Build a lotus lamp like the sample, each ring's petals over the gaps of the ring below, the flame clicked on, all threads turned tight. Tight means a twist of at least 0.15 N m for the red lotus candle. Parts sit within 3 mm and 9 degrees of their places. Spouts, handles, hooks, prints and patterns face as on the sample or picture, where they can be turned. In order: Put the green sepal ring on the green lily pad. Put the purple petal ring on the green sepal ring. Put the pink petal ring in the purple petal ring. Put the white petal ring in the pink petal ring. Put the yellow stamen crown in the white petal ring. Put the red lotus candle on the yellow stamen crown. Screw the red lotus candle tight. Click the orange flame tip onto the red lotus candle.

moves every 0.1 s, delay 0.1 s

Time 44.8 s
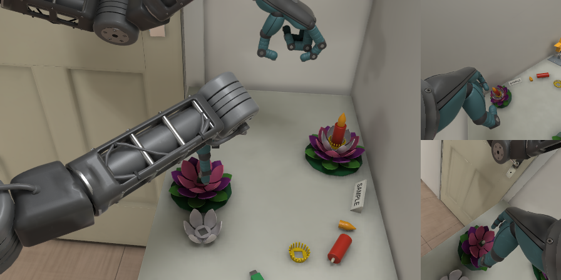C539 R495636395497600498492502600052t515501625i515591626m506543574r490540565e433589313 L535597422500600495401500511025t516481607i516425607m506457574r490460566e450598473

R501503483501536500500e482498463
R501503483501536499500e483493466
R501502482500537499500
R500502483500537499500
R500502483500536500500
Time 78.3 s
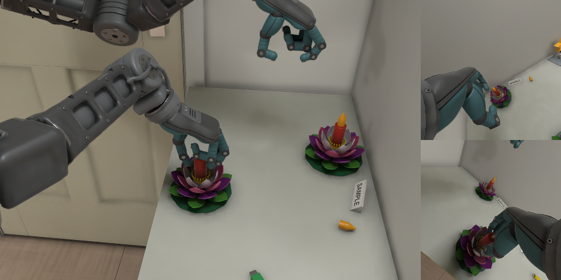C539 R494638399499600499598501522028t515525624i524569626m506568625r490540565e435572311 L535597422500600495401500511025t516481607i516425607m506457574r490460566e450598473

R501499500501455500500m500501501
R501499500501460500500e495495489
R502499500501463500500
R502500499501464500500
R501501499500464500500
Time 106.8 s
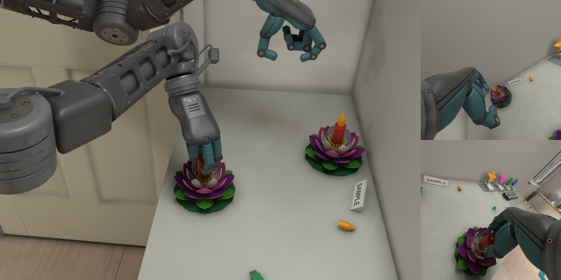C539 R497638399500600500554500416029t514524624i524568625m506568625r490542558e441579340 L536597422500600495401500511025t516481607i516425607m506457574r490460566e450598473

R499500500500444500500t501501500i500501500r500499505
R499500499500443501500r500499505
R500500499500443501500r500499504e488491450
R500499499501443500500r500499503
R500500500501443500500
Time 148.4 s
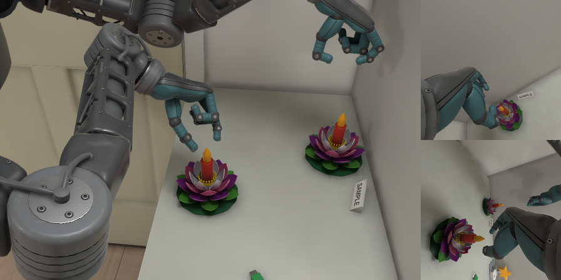C539 R497621398536578449583499556025t515519624i515576626m506543569r490541562e461585317 L560597419500600495401500511025t516481607i516425607m506457574r490460566e474598470

R485467477e496484479
R485472477e495486480
R487480481m500500501e494493483
R491487487e496496489
R496494493e498496494
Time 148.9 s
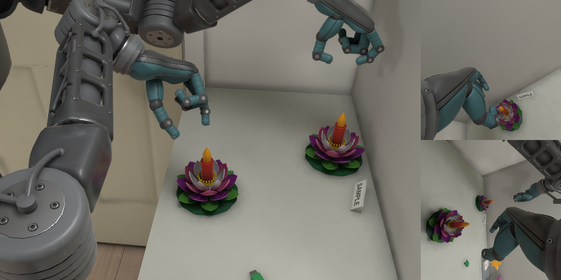C539 R490607388536578449583499556028t515517624i515577626m506544574r490540566e459579308 L560597419500600495401500511025t516481607i516425607m506457574r490460566e474598470

R499499498e500498498
Re500500501
hold
R500500500
hold
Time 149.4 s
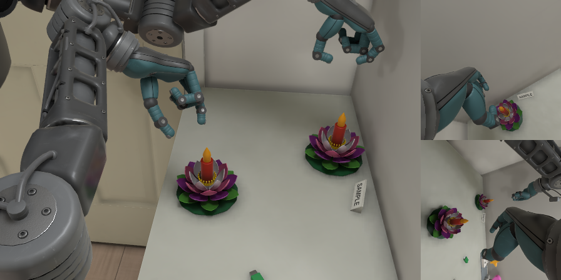C539 R489606387536578449583499556028t515517624i515577626m506544574r490540566e459579308 L560597419500600495401500511025t516481607i516425607m506457574r490460566e474598470

hold
hold
hold
hold
hold
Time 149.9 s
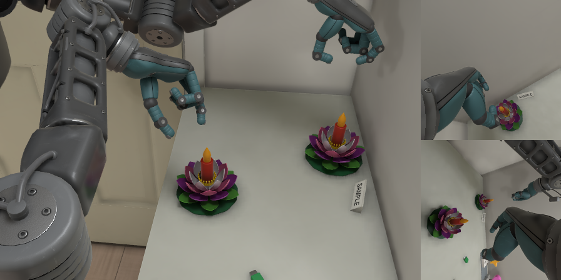C539 R489606387535578449583499556028t515517624i515577626m506544574r490540566e459579308 L560597419500600495401500511025t516481607i516425607m506457574r490460566e474598470

hold
hold
hold
hold
hold
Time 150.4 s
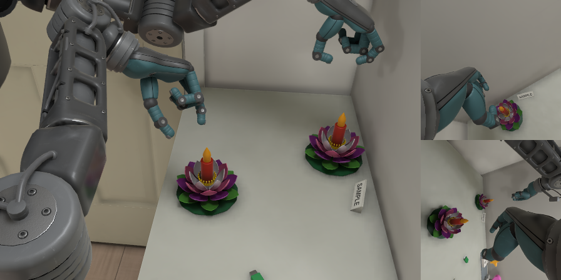C539 R489606387535578449583499556028t515517624i515577626m506544574r490540566e459579308 L560597419500600495401500511025t516481607i516425607m506457574r490460566e474598470

done
